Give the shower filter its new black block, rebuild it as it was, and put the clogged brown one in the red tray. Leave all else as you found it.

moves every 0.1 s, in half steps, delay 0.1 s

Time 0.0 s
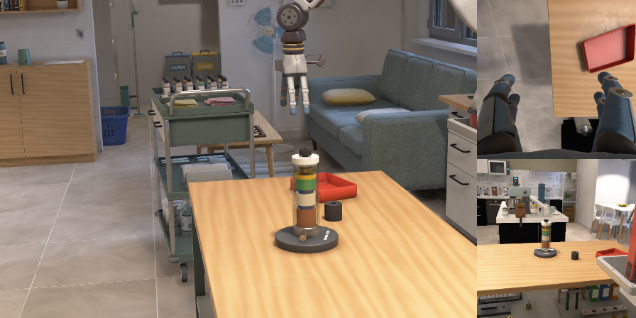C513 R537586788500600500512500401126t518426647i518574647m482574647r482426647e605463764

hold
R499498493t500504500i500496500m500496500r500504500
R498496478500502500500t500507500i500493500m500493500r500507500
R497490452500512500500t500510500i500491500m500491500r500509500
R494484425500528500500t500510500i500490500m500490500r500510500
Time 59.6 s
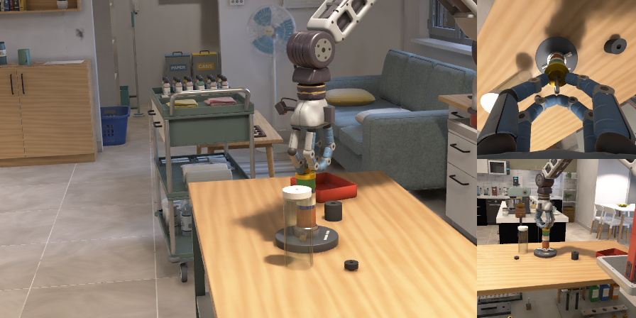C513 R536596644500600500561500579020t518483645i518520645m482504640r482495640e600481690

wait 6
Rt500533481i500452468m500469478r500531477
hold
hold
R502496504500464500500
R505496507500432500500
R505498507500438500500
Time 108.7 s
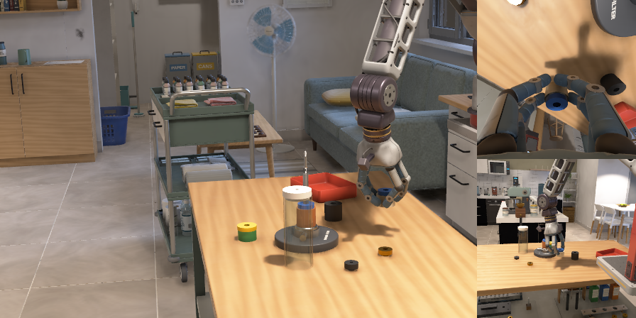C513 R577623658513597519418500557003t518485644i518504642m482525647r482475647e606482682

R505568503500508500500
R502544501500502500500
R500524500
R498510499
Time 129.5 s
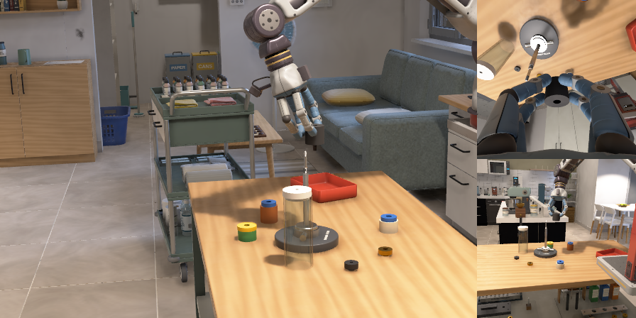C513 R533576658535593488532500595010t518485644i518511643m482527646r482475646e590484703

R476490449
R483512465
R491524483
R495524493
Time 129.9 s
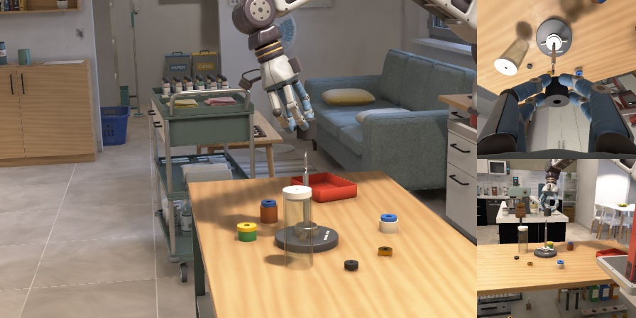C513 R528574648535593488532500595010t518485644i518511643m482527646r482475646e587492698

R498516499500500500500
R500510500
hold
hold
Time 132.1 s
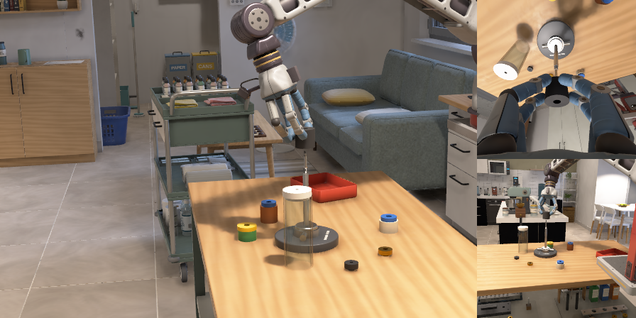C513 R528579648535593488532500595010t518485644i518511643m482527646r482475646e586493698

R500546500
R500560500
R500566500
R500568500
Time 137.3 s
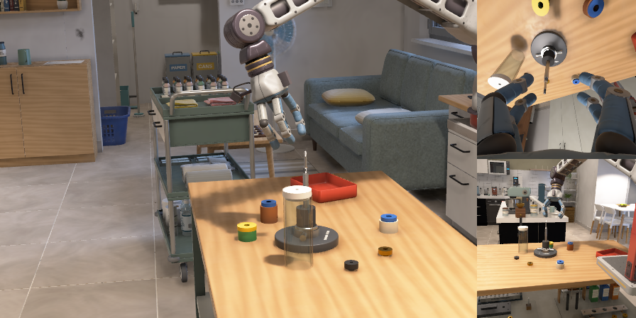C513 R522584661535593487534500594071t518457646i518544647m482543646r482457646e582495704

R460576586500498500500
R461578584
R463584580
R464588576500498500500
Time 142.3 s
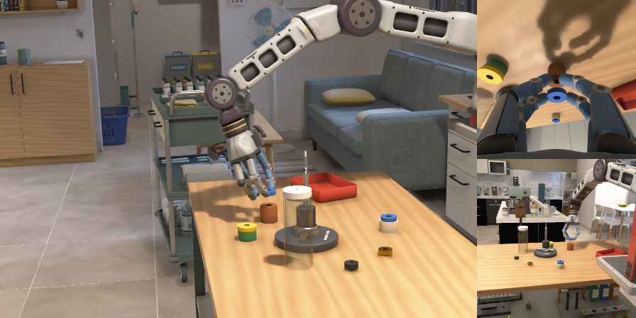C513 R509616688535593489530500595010t518485644i518511642m482523646r482478646e570515716

R524402447500478500500
R527406437500478500500
R533416427499478497500
R534422420501476498500
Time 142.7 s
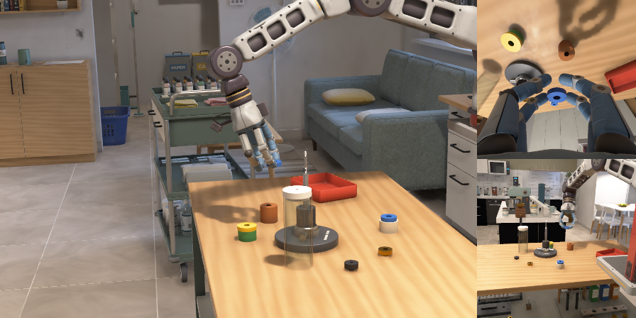C513 R514597677536593494516500599010t518485644i518511642m482523646r482478646e576505708

R538430413500476500500
R540438410500478500500
R541450408500478500500
R539464412501480498500
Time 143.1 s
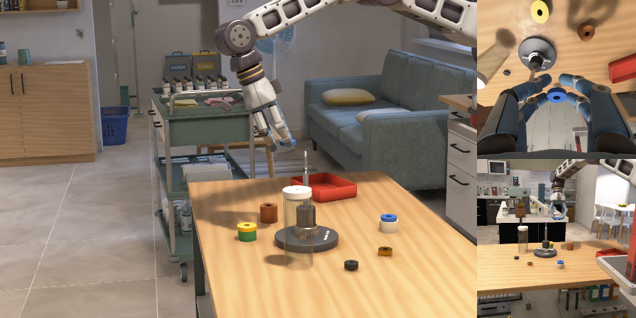C513 R522583660537593500500500600010t518485644i518511642m482523646r482478646e582501698

R533484427499486497500
R523504448498492499500
R513516473
R506518490
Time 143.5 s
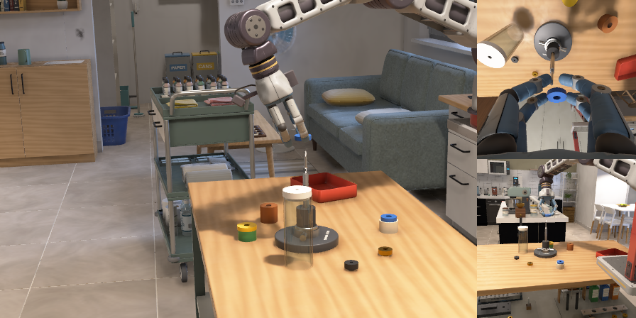C513 R528581647537593503491500600010t518485644i518511642m482523646r482478646e584503691

R501516498
R500510500
hold
hold
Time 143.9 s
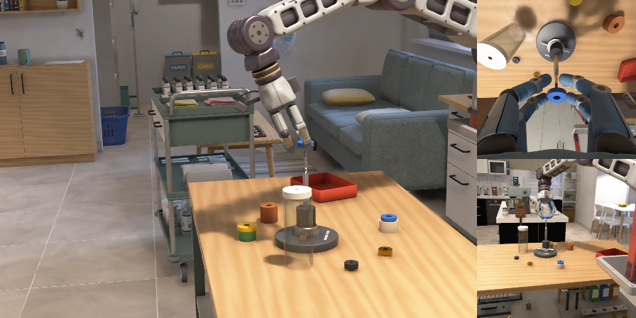C513 R528583646537593503491500600010t518485644i518511642m482523646r482478646e584504691

hold
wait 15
R500508500
R498518499
R498532499
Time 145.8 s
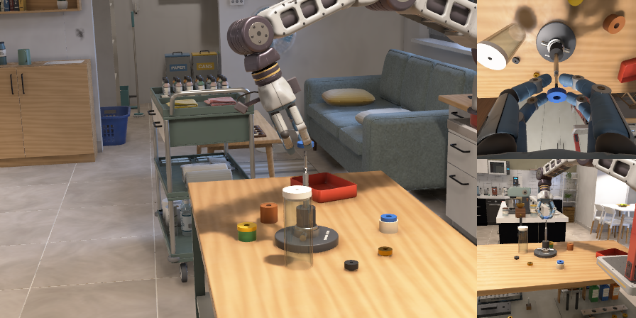C513 R528584646537593503491500600010t518485644i518511642m482523646r482478646e584504691

R497542501
R499552502
R500560500
R500564500
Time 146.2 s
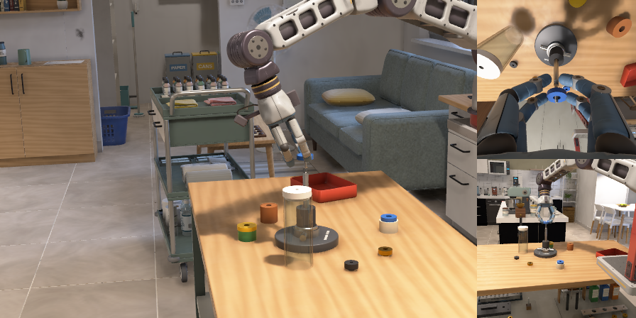C513 R528593646537593503491500600010t518485644i518511642m482523646r482478646e582509690

R498564499
R500564500
R500564500
R500560500
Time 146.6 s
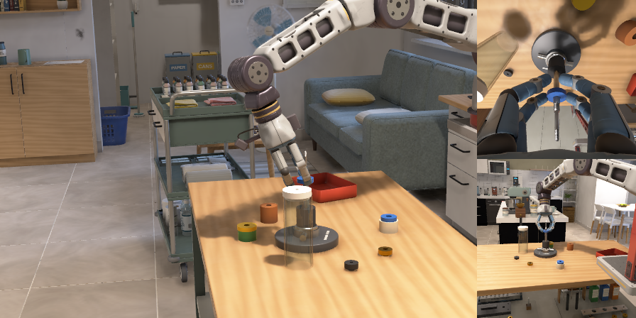C513 R528606646537593503491500600010t518485644i518511642m482522646r482478646e580516689

R498554499
R500540500
R500524500
R500512500
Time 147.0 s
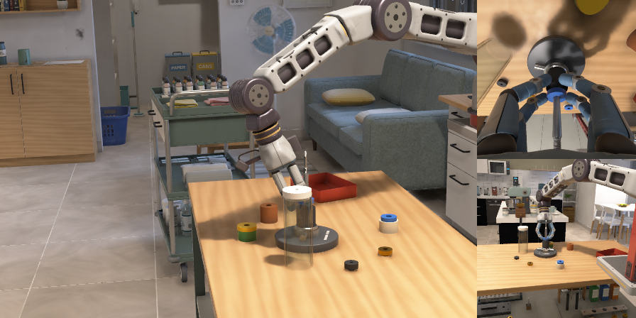C513 R528616646537593503491500600010t518485644i518511642m482522646r482478646e579521688

R500506500
R500502500
hold
hold
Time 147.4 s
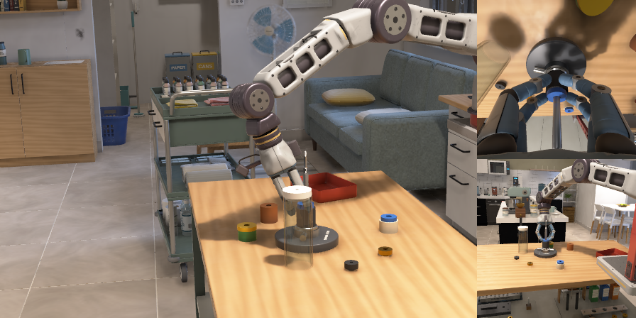C513 R528617646537593503491500600010t518485644i518511642m482522646r482478646e579521688

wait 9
R500500500500502500500
R499500502500504500500t500497500i500503501m500491497r500508497
Rt500489502i500512503m500501499r500499499
Rt500483503i500520504m500510500r500490500
Rt500484502i500519503m500512501r500489501
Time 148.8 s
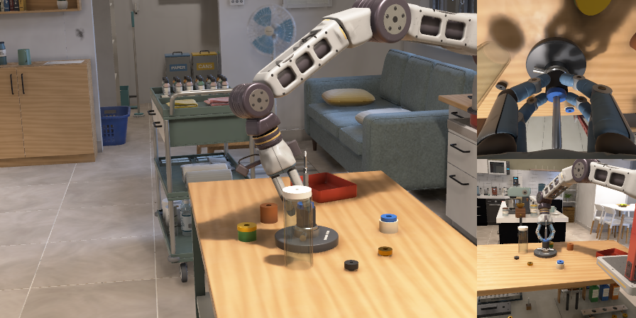C513 R528617646537593502493500600024t518478645i518518644m482523646r482476646e579521689

Rm500510501r500490501
Rr500495500
hold
hold
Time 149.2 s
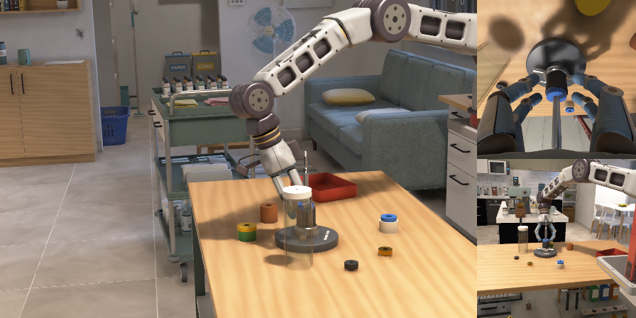C513 R528617646537593502493500600052t518466646i518534646m482534647r482466646e579521689

hold
R500490500t500496500i500504500m500504500r500496500
R500474500t500493500i500508500m500507500r500493500
R500446500t500490500i500511500m500510500r500490500
R500426500t500491500i500510500m500509500r500491500
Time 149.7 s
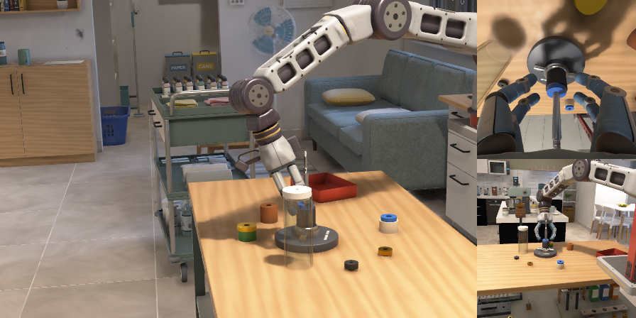C513 R528612646537593502493500600066t518459646i518540647m482541647r482460646e580518689

R500408500
R502404501
R500400500
R500402500
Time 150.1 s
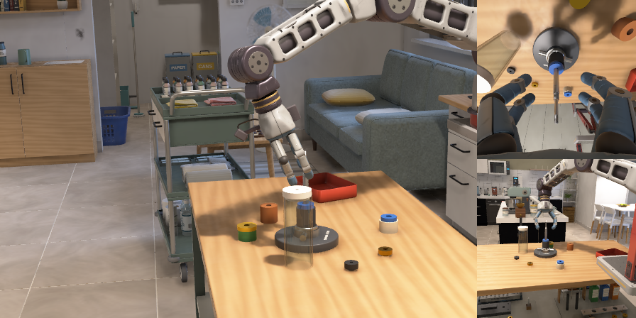C513 R528593646537593502493500600077t518453646i518546647m482546647r482454646e582507691

R500416500
R504434500
R516460504501498498500
R530482508500494500500
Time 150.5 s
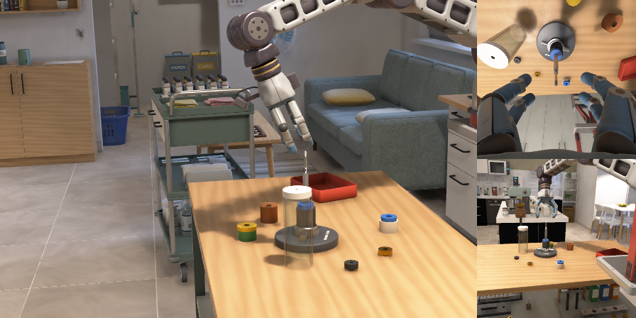C513 R529579647537593503492500600077t518453646i518547647m482546647r482454646e585501692

R550510513501484503500
R569532516500472504500
R586550519499462506500
R589560521498456508500
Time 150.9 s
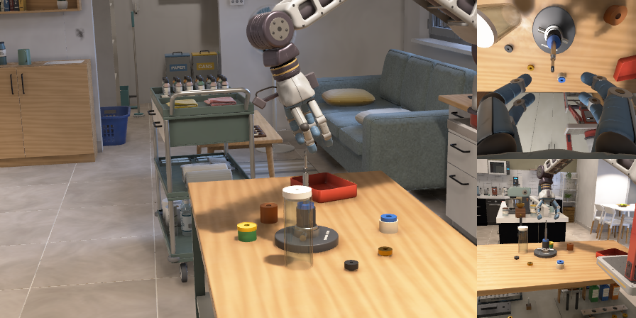C513 R541584650534594508476500597077t518453646i518547647m482546647r482454646e593488692

R592564520498454508500
R590568519498454508500
R589572518496456507500
R586576519496456507500
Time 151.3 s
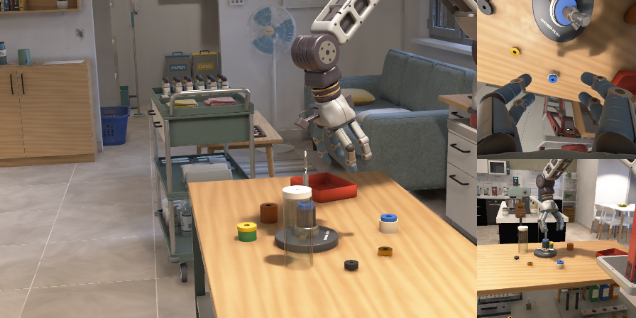C513 R559598654525596516446500584077t518453646i518547647m482546647r482454646e602479690

R581578519494456506500
R578580517494456506500
R566580514495464504500
R551574511498474503500
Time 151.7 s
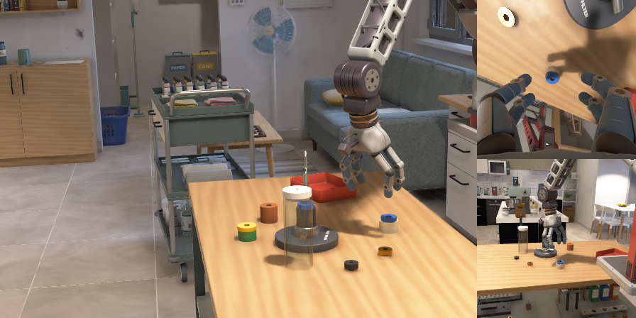C513 R575614658516597518424500565077t518453646i518547647m482546647r482454646e607478685

R526556508499486502500
R510534503
R500516500
R500508500
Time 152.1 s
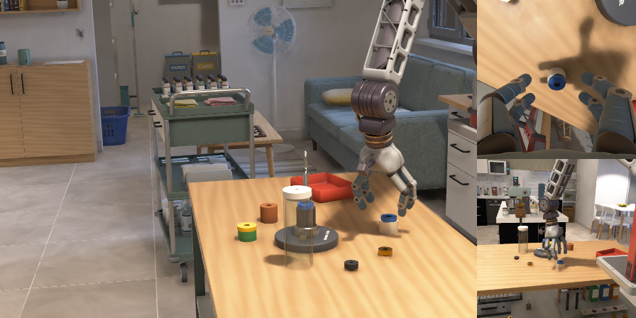C513 R578622659514597519420500560077t518453646i518547647m482546647r482454646e606482682

hold
hold
R500500500
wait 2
R500510500t500504500i500496500m500497500r500504500
R500522500t500508500i500493500m500493500r500507500
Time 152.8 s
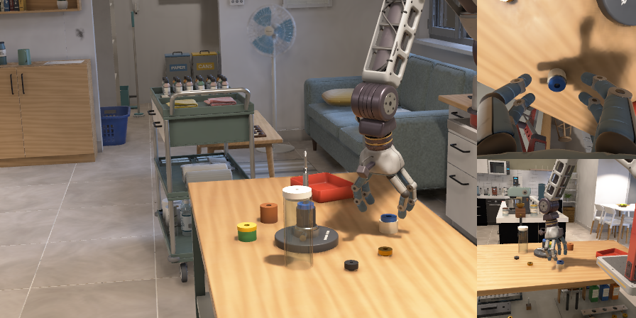C513 R578623659514597519420500560077t518453646i518546647m482546647r482454646e606482682

R498538499t500511500i500490500m500490500r500510500
R500548500t500511500i500489500m500489500r500511500
R500546500t500511500i500488500m500489500r500512500
R500532500t500511500i500488500m500488500r500512500
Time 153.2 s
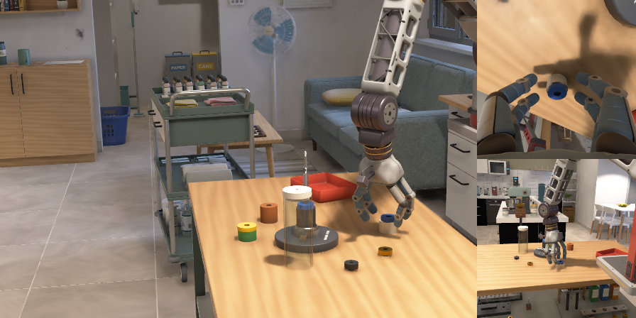C513 R578631659514597519420500561053t518466646i518535647m482535647r482465646e603488679

R498514499t500511500i500488500m500488500r500512500
Rt500511500i500488500m500488500r500512500
R500500500t500510500i500489500m500495500r500504500
Rt500500499i500498499m500495498r500505498
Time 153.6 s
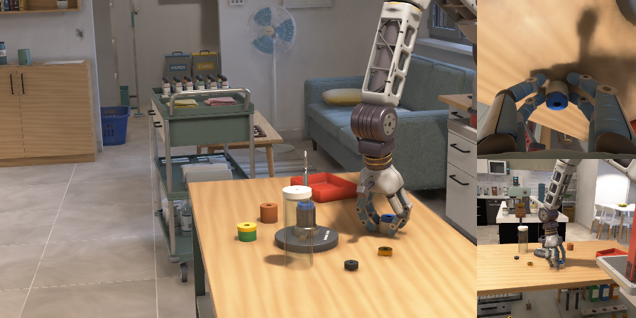C513 R578633659514597519420500561025t518480646i518521647m482526648r482475647e602490678

Rt500500498i500496497m500490496r500510496
Rt500503497i500493496m500485495r500514495
hold
Rt500503499i500496499
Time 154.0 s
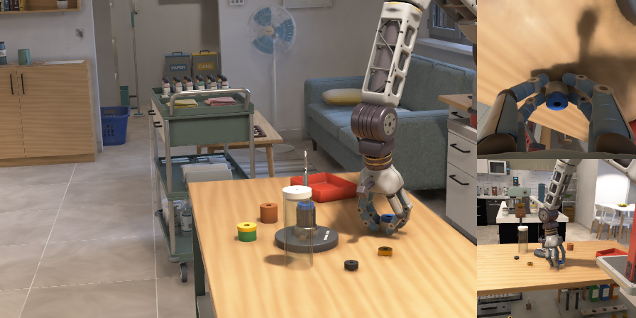C513 R578634659514597519420500561015t518483644i518514644m482525647r482475646e602490678

hold
hold
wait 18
R500492500
R500482500
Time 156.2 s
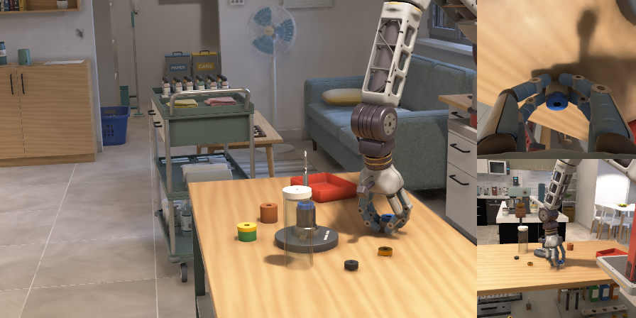C513 R578633659514597519420500561011t518485644i518512643m482525647r482475646e602489679

R498464499500498500500
R497448498500494500500
R491426495500486500500
R486412492500476500500
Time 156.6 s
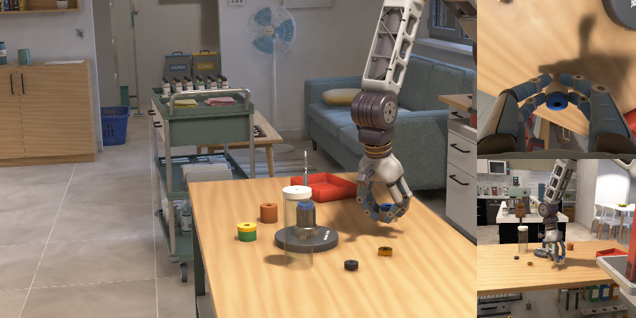C513 R577623658513597519418500557011t518485644i518512643m482525647r482475646e606483681

R475402488501468498500
R464398482501464498500
R452400479500462500500
R444404477500462500500
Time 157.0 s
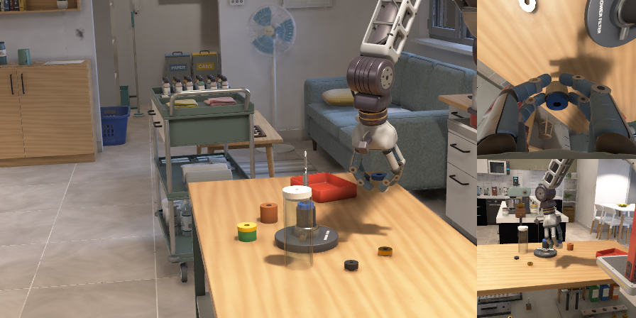C513 R570603655508597521407500536011t518485644i518512643m482525647r482475646e612473686

R436412475500462500500
R429418471500462500500
R425424471502462501500
R420432471502464501500
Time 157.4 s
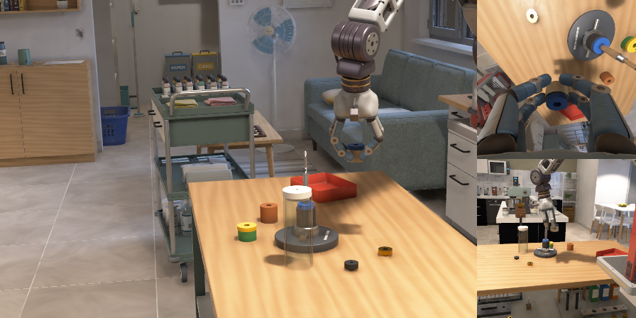C513 R556586650502597523400500510011t518485644i518512643m482525647r482475646e612472688

R417442471500464500500
R419452472500466500500
R427468475500472500500
R440482480500480500500
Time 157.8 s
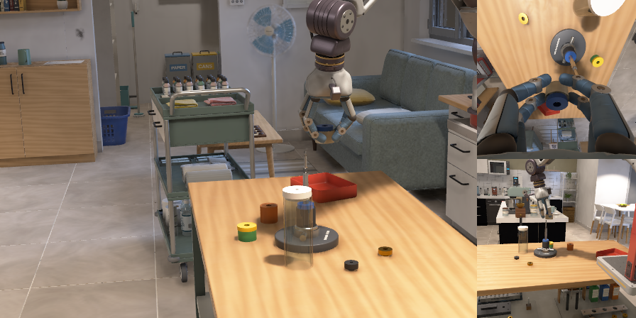C513 R540576644497597523401500487011t518485644i518512643m482525647r482475646e607477687

R455502486
R471514490502494501500
R485518494
R495514497
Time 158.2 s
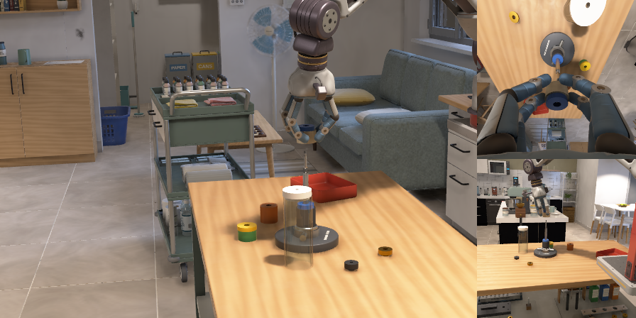C513 R533578642496597524402501481011t518485644i518512643m482525647r482475646e603483685

R498510499
R500506500
hold
hold
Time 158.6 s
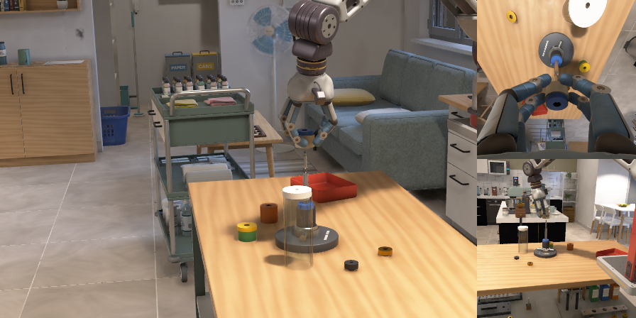C513 R533579642496597523402500481011t518485644i518512643m482525647r482475646e602483684

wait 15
R500508500
R502518501
R502530501
R502538501
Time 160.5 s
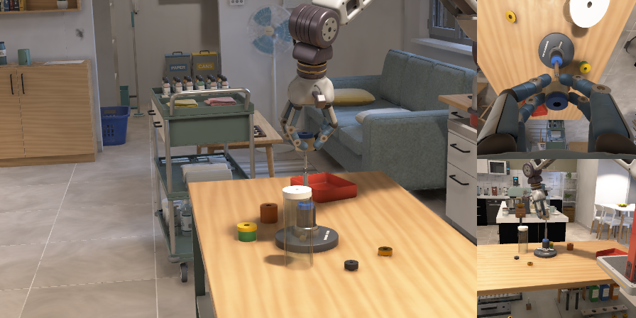C513 R533582642496597523402500481011t518485644i518512643m482525647r482475646e602484684

R500548500
R500556500
R498562499
R500562500
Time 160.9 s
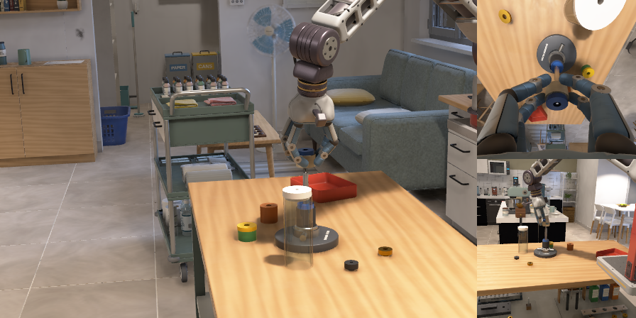C513 R533593642496597523402500481011t518485644i518512643m482525647r482475646e600489682

R500560500
R500560500
R500558500
R500552500
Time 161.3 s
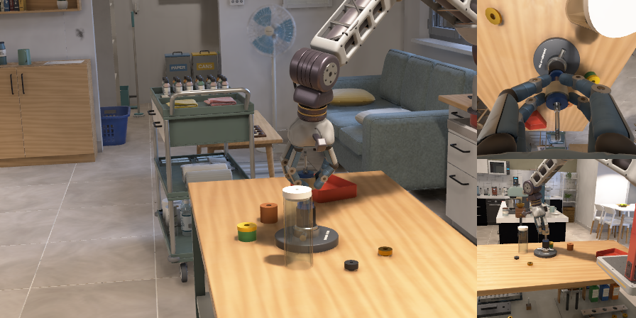C513 R533605642496597523402500481011t518485644i518512643m482525647r482475646e597495680

R500538500
R500522500
R500510500
R500506500
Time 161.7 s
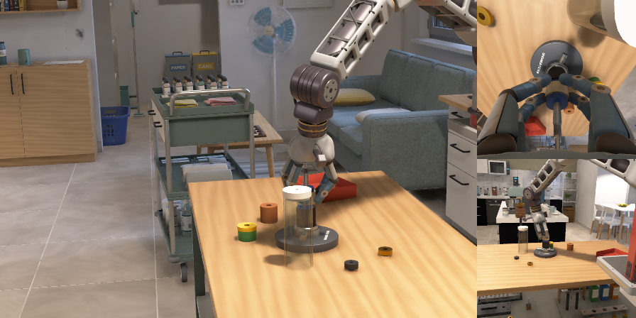C513 R533611642496597523402500481011t518485644i518512643m482525647r482475646e596498679

hold
R500502500
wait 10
R500502500498504499500t500499500i500501500m500487496r500513496
R500500500t500492502i500509502m500496499r500504499
R500500500500504500500t500481503i500522503m500508500r500491500
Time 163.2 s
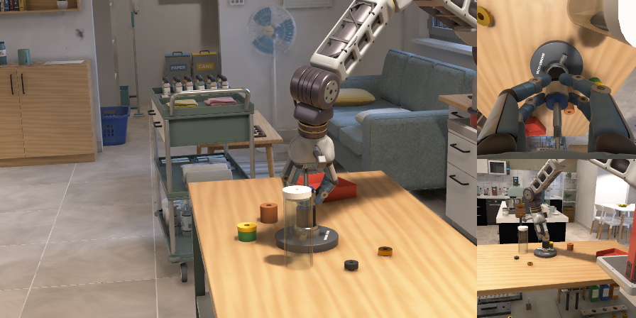C513 R533611642496597523401500483012t518484644i518512643m482525646r482475646e596498679

Rt500477502i500527503m500515500r500484500
Rt500483501m500516500r500483500
Rm500510500r500490500
Rm500504500
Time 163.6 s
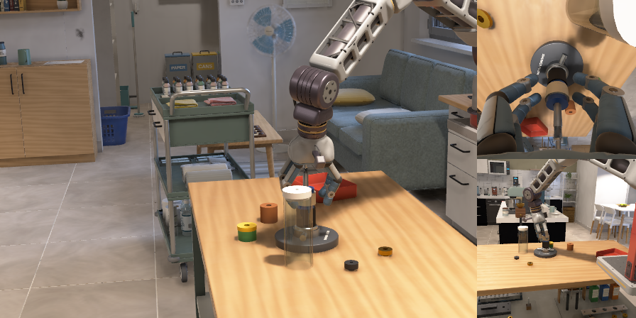C513 R533611642496597523401500484062t518461646i518538647m482539647r482460646e596498679

hold
hold
R499488502t500496500i500504500m500503500r500497500
R499472502t500494500i500506500m500506500r500494500
R500444500m500505500r500495500
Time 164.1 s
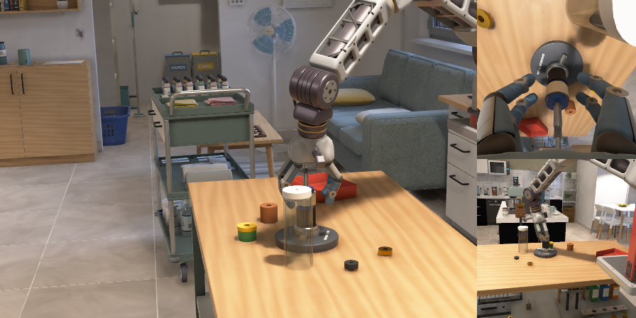C513 R533610642496597523401500484069t518457647i518542647m482542647r482457646e596497679

R500422500
R498404499
R498398499
R500398500
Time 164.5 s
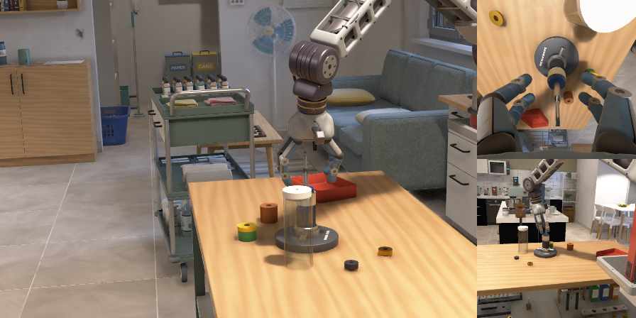C513 R533594642496597523401500484076t518454647i518546646m482546647r482454646e600488682

R499402502500498500500
R484418507498494499500
R469438514497490498500
R448466526494486499500
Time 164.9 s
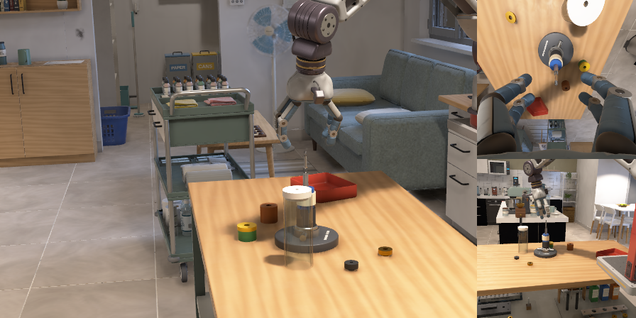C513 R531576643496597522402500481076t518454647i518546646m482546647r482454646e602482686

R436488532494480499500
R421520538492474498500
R414550541490470497500
R417576540489468496500
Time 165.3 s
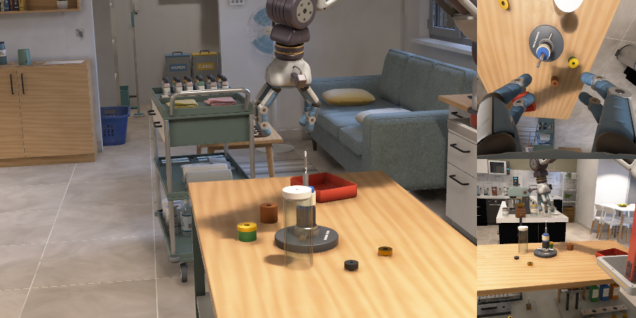C513 R518575649495598516406500467076t518454647i518546646m482546647r482454646e594487691

R428592537489468496500
R440604533490466494500
R449608529490466494500
R458612522490466494500
